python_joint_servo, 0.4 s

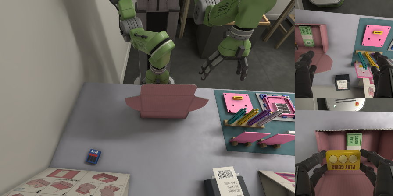R joints -22 7 23 86 109 159 45, 478 -41 117, 0 -1 -100, 6 100 -1, 70, tips 18 -45 147, 18 42 147, -18 42 147, -18 -44 147. L joints 2 -19 71 76 106 165 10, 488 212 238, 17 -1 -98, 5 100 0, 126, tips 18 74 147, 18 -74 147, -18 -74 146, -18 74 147. Torso joints 753. Base. Camera 864 -86 661, -55 1 -84, 3 100 -1
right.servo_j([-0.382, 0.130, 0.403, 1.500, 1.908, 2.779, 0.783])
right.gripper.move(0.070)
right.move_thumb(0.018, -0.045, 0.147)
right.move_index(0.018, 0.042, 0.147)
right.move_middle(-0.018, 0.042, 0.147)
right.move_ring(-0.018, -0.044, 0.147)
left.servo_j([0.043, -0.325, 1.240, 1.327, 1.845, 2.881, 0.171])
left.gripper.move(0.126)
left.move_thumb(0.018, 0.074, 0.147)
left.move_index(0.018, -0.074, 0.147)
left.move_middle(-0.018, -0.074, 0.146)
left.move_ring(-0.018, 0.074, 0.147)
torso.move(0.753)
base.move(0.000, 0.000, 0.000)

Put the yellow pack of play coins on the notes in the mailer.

right.servo_j([-0.454, 0.256, 0.236, 1.491, 2.054, 2.623, 0.995])
right.gripper.move(0.055)
right.move_thumb(0.018, -0.038, 0.147)
right.move_index(0.018, 0.026, 0.145)
right.move_middle(-0.018, 0.025, 0.145)
right.move_ring(-0.018, -0.025, 0.145)
left.servo_j([0.043, -0.328, 1.242, 1.328, 1.845, 2.882, 0.171])
left.move_thumb(0.018, 0.074, 0.146)
left.move_index(0.018, -0.074, 0.146)
left.move_ring(-0.018, 0.074, 0.146)
